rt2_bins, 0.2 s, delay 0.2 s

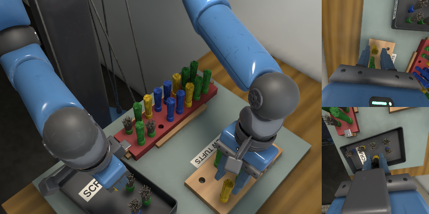R 435 -219 945, -1 24 -97, 100 4 0, 22. L 594 -52 942, 1 -24 -97, -100 -4 0, 33. Base. Camera 717 -353 1549, -46 42 -78, 68 74 0

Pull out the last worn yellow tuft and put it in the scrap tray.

0 128 128 116 128 128 128 254 128 127 117 128 128 128 167 128 128 128
